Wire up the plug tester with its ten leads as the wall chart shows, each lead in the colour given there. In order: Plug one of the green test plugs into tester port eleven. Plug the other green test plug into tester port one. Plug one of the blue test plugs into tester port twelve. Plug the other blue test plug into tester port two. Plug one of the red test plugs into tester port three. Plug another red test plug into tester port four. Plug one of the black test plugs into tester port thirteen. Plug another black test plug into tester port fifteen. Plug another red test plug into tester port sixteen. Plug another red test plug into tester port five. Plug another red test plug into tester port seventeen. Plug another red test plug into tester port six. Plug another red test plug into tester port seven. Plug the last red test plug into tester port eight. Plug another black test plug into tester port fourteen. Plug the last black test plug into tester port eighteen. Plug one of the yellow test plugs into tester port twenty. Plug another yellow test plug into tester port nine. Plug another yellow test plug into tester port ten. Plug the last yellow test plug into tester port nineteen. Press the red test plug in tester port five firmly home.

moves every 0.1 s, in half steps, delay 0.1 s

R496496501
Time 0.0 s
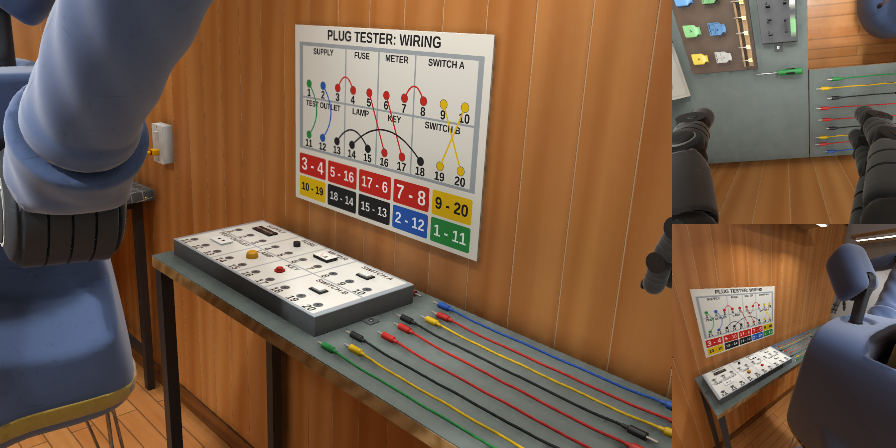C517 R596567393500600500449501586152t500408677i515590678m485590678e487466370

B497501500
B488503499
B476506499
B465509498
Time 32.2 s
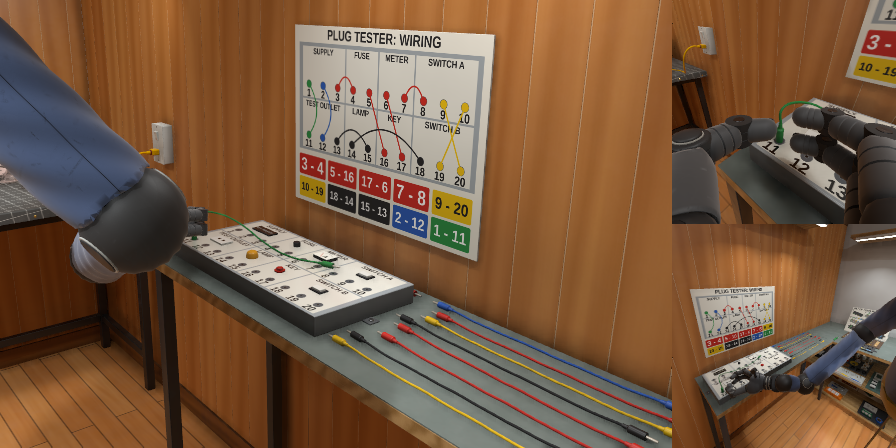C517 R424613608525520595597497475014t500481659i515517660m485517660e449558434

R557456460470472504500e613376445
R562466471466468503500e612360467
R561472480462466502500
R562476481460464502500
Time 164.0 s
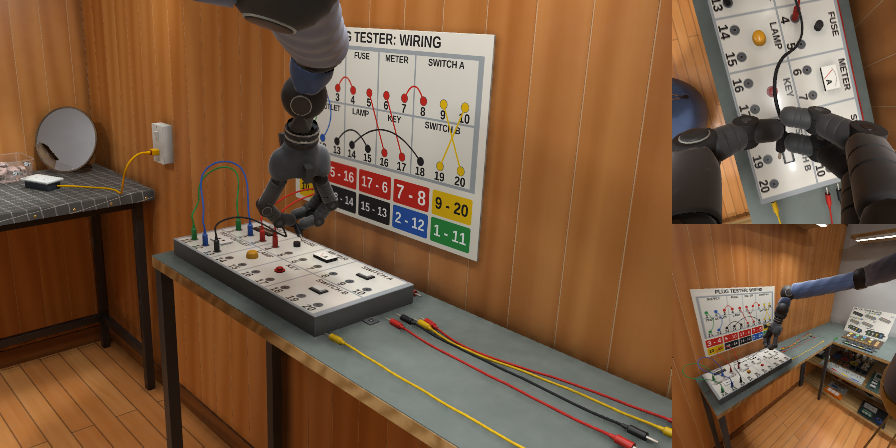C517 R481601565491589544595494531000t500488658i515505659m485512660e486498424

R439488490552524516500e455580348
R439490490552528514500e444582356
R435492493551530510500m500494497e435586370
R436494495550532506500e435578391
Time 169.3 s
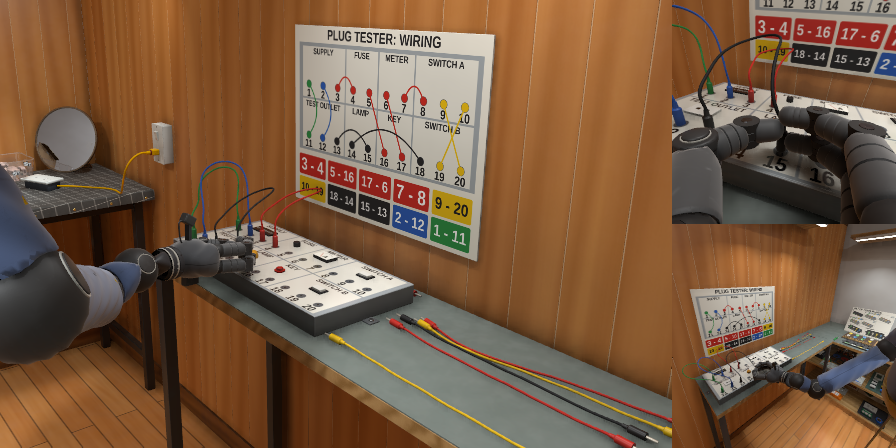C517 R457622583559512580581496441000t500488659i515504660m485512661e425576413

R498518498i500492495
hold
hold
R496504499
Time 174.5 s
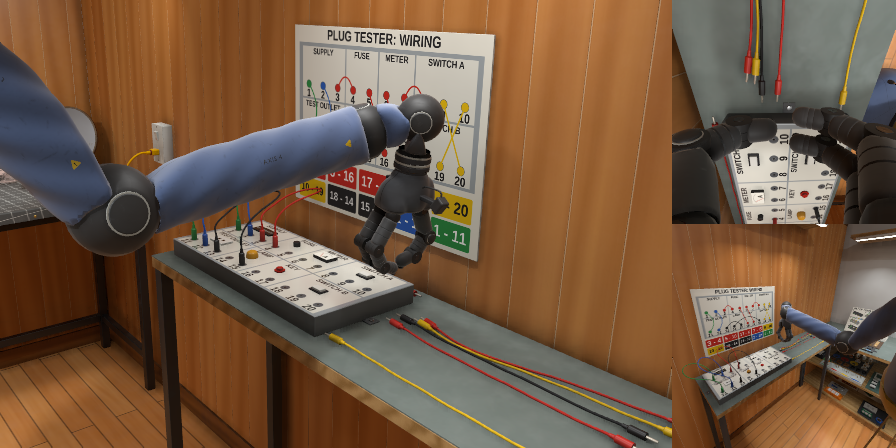C517 R530615535486599508418493443013t500481659i515518660m485517660e430567469

R505528497
R498512500
R498500500
hold
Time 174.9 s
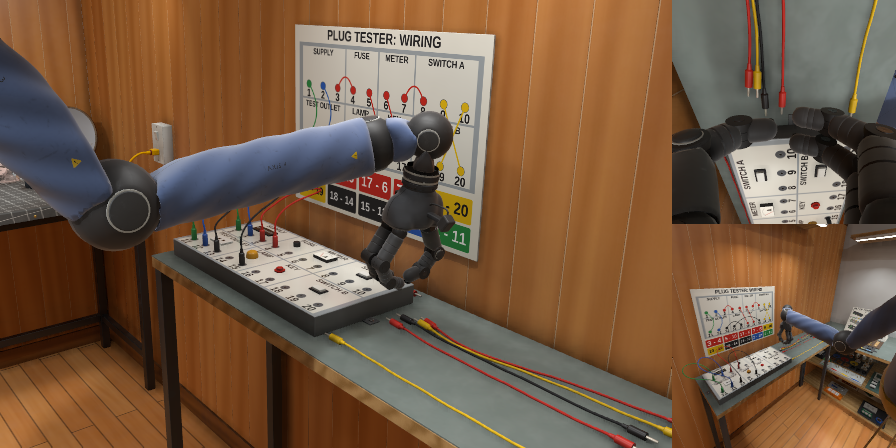C517 R531619534487599508417493444013t500481659i515518660m485517660e429567470

hold
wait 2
R498494498
hold
hold
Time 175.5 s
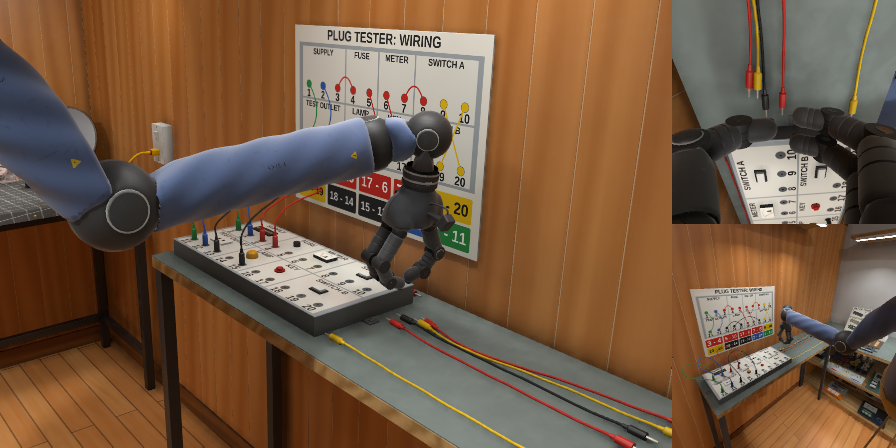C517 R531619534487599507417493444013t500481659i515518660m485517660e429567470

hold
R503510493t500502499i500499499
R509524482502500500500t500504499i500498499m500498500
R516540468t500501500i500499500m500500501
R523552461500498500500t500502500i500498500m500499500
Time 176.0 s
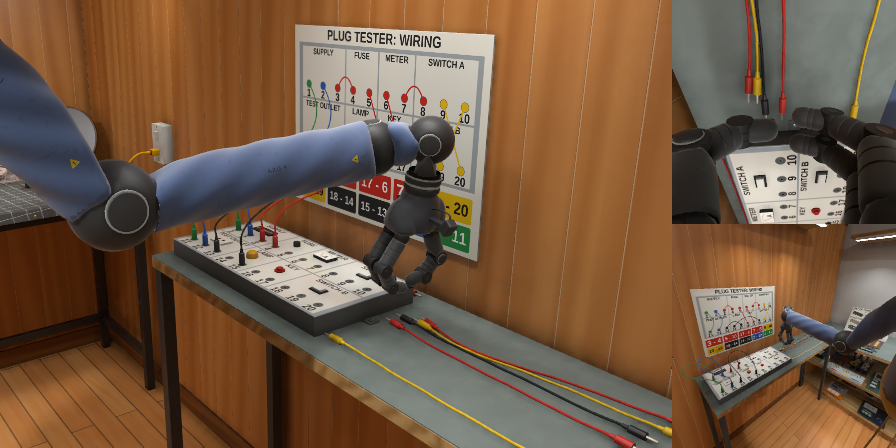C517 R532623531487599508417494444010t500484658i515516659m485516660e428567471

R522560459500498500500t500499501i500499501
R520558465500498500500m500499500
R512548477
R504534491
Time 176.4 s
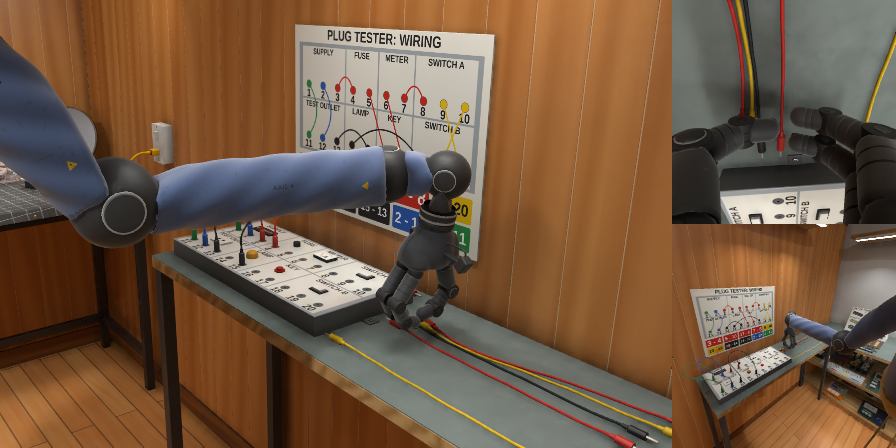C517 R537636523485599509418493443010t500483659i515515660m485516660e429566473

R495520503
R490506512
R485500517
R482498522
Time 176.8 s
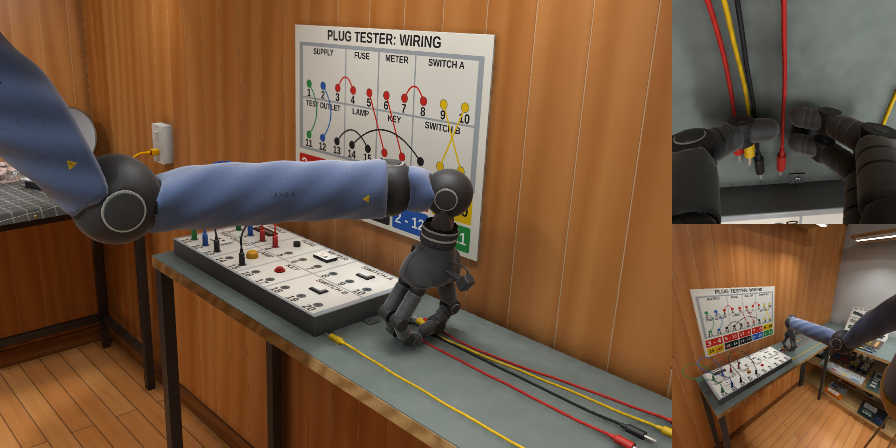C517 R536640525486599508418493443009t500483659i515515660m485515660e428566475

R480498524
R480498524i500501500
R482500522
R484500520
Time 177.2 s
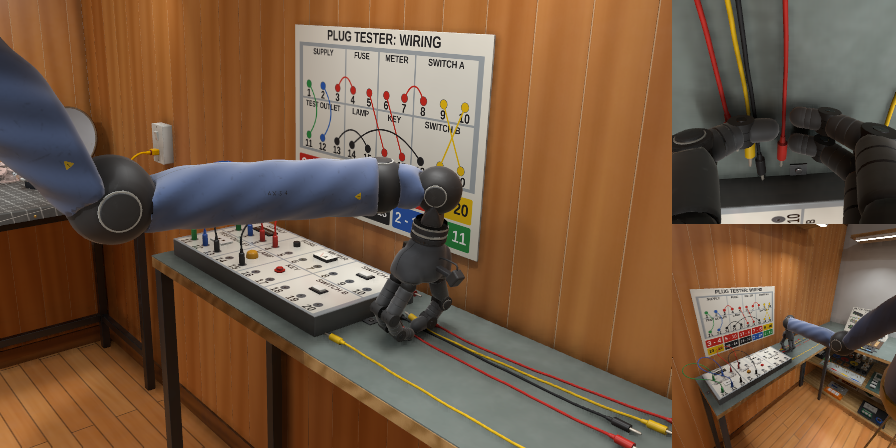C517 R534640529486599508418493443009t500483659i515515660m485515660e426567476

R488498513t500499500i500501501
hold
hold
Rt500499501
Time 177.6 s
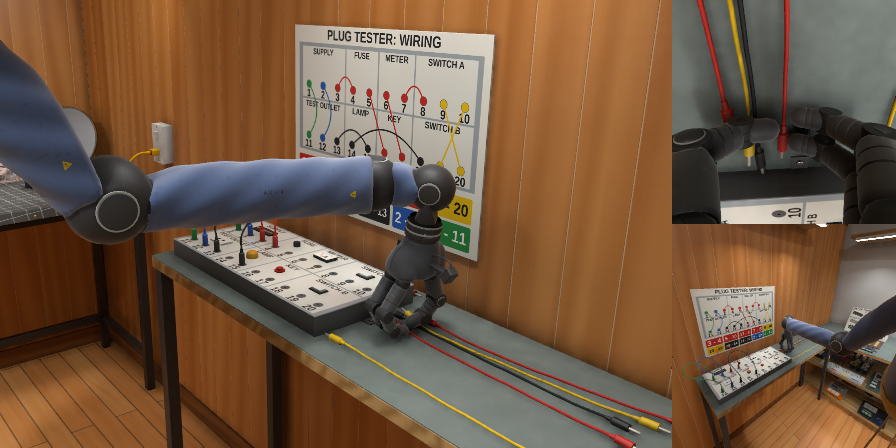C517 R532639531486599509418494443010t500483658i515516660m485515660e425567477

hold
hold
R496500501t500504501i500495500m500495500
hold
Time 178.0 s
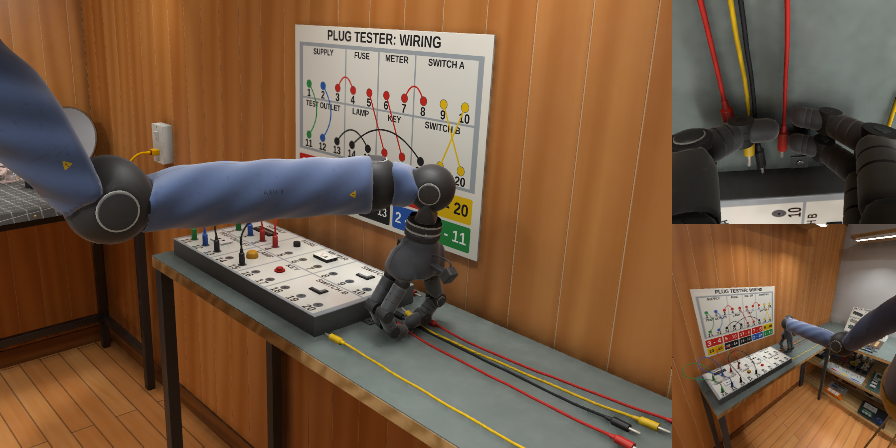C517 R532639531486599509418494443008t500484658i515515660m485514660e425567477

Rt500504500i500495500m500495500
Rt500499500i500495500m500500499
Ri500495500m500500499
Ri500495500
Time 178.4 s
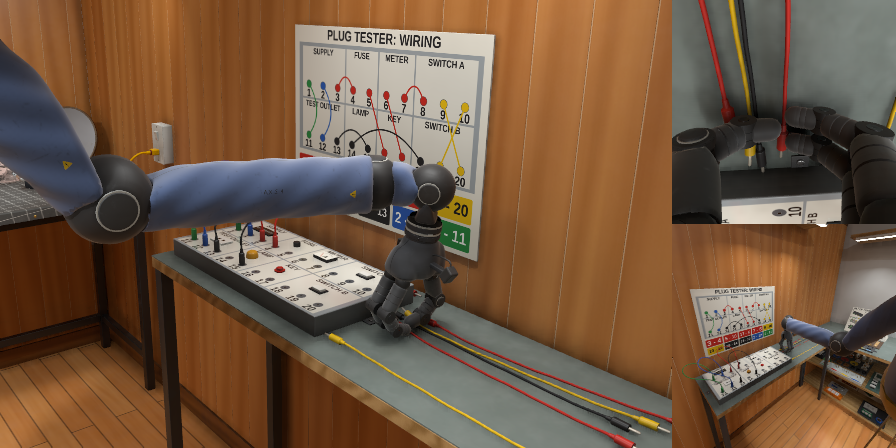C517 R532639531486599509418494443003t500485659i515508660m485513660e425567477

Ri500495500
Rt500501500i500500499
Rt500504498i500499499m500498499
Rm500497499
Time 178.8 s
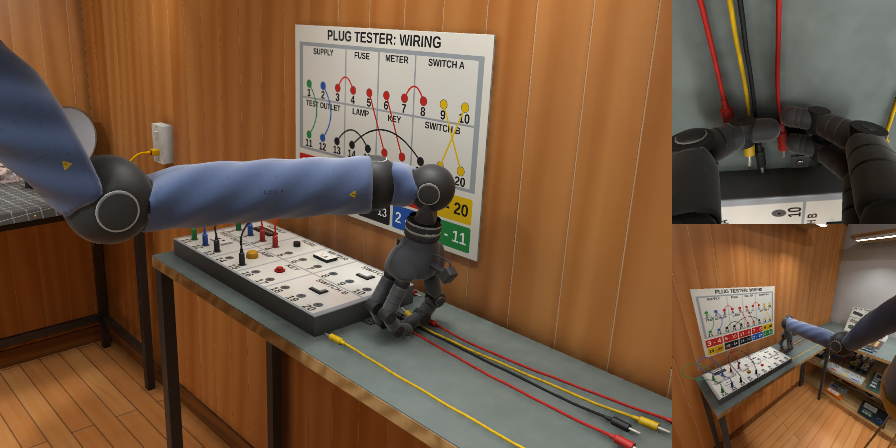C517 R532640531486599509418494443002t500485659i515506660m485513660e425567477

hold
hold
R496498501
R496490501
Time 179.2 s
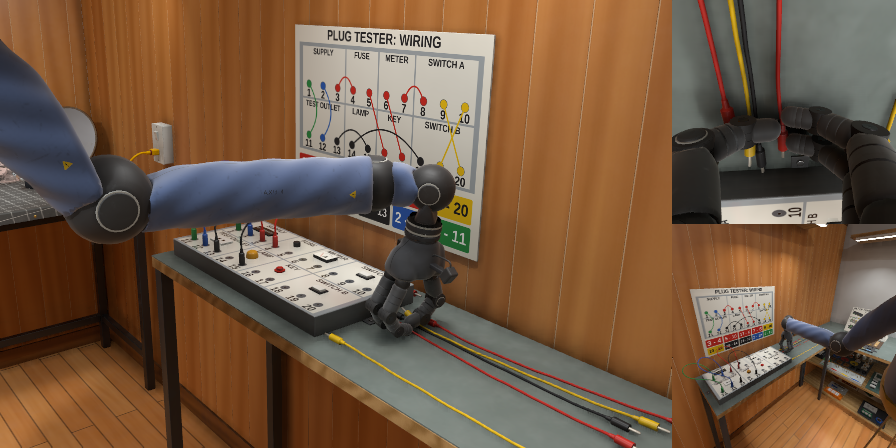C517 R532639531486599509418494443002t500485659i515506660m485513660e425567477

R496480501
R498464498
R498452498
R498452500
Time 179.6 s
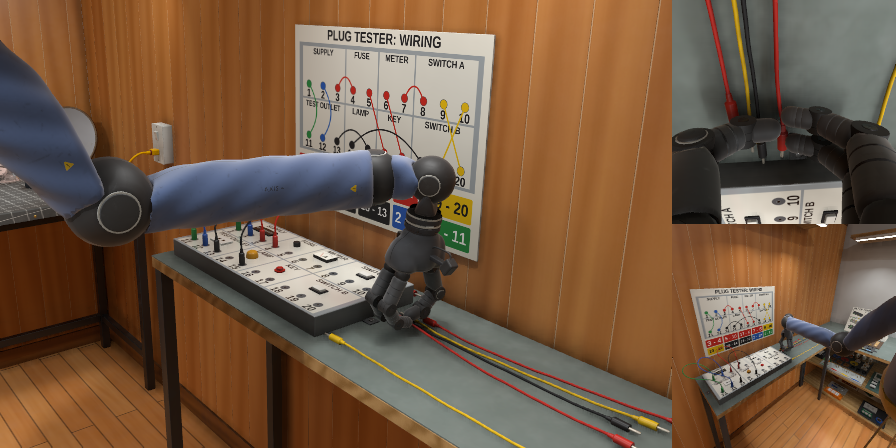C517 R532633531486599508418494443002t500485659i515506660m485513660e426567474

R498460500
R498476500
hold
hold
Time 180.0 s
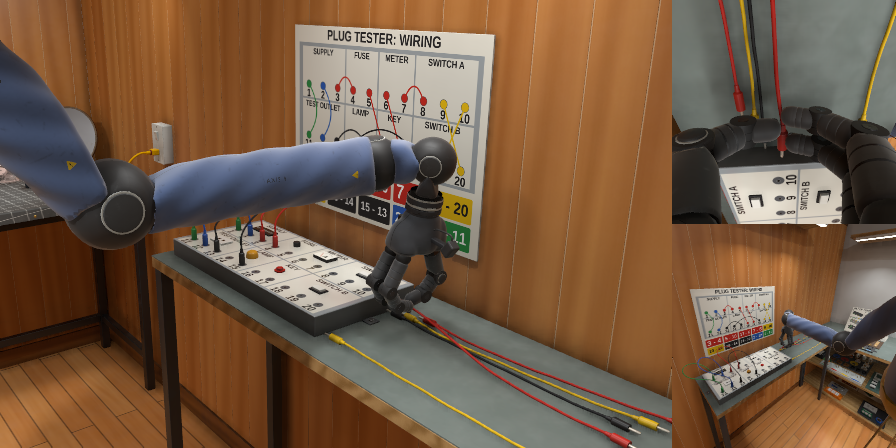C517 R532629531486599508418493443002t500485659i515506660m485513660e427567473

hold
hold
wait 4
R493476506
R488456511500496498500t500505497i500497498m500496498
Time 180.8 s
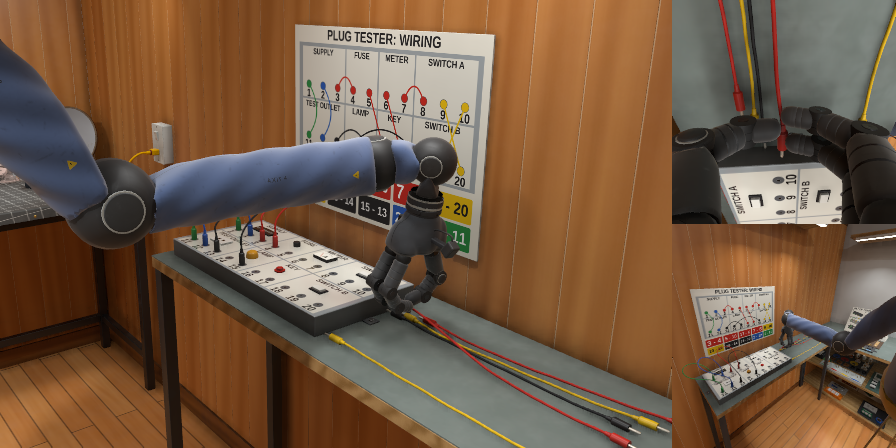C517 R532627531486599508418493443002t500485659i515506660m485513660e427567472

R484448513493482493500t500507497i500496498m500495498
R478454513485466487500
R468458515480456480500t500507496i500496498
R460464514478450474500m500494498
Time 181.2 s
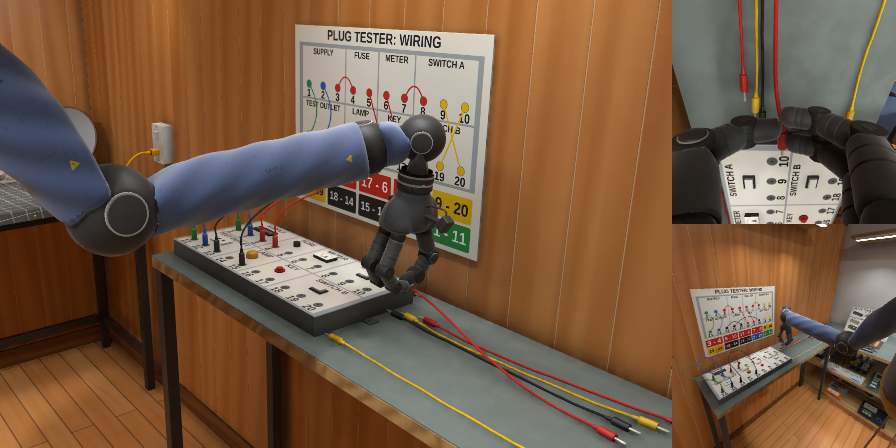C517 R529619534493600499428494430000t500486659i515505659m485513660e429569463

R456470513482448471500e489524435
R453474511484448471500e484526432
R451478512488448470500e485524427
R451480510490448469500
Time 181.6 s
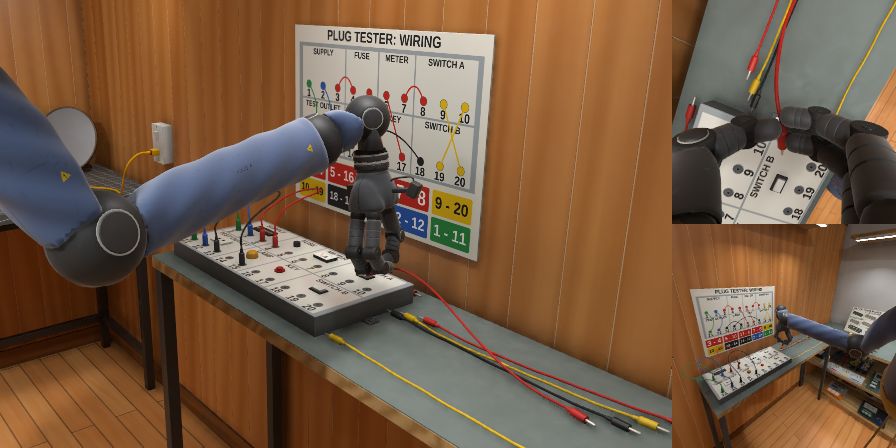C517 R520613536518597487458495409000t500486659i515505659m485512660e428574446

R451482508494450469500
R451482508496450468500
R451482508500450467500
R451484508503450467500
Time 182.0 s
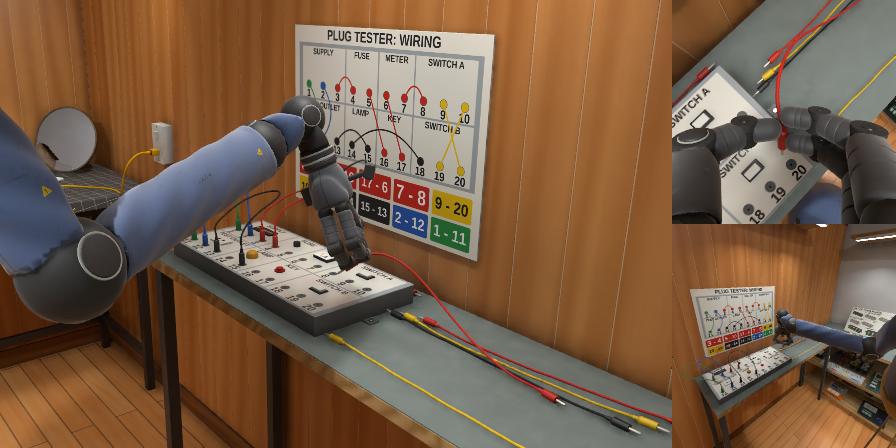C517 R511610537544590493493496400000t500486659i515505659m485512660e427576426

R449484508506452468500
R451486510508452468500
R453486509512452469500e441520408
R451486512514452471500e427524409
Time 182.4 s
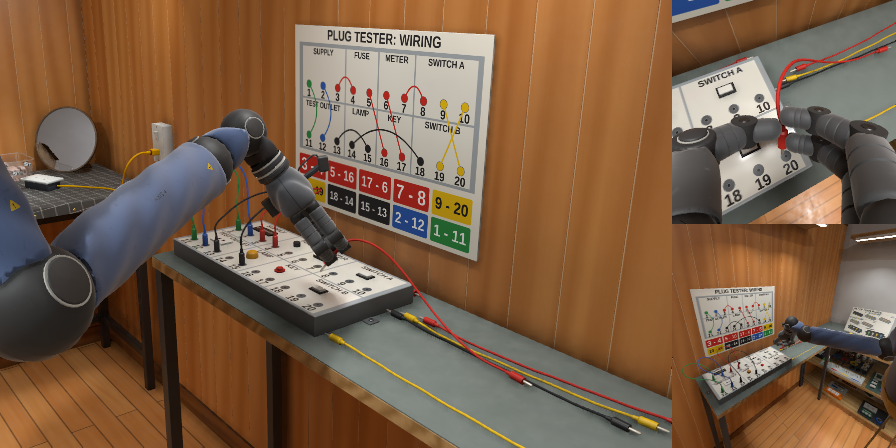C517 R500607540563575519531497405000t500486659i515505659m485512660e422577406

R449486512518454470500e421522412
R450488514521454471500e427514411
R448490517521454473500e447498407
R448492517523454475500e469482408
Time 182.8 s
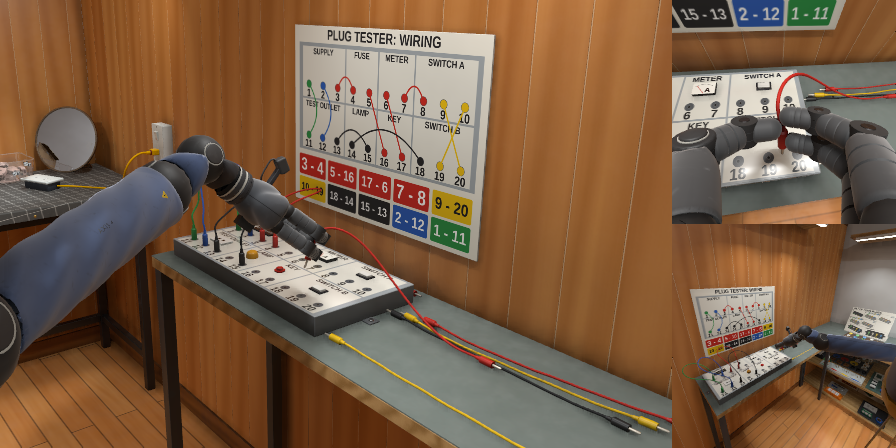C517 R492605543566561545557499418000t500486659i515505659m485512660e410579388

R445492521526454478500e487474415
R442494524527454480500e499470425
R436494527527454484500e504470440
R430494528530456486500e507474452
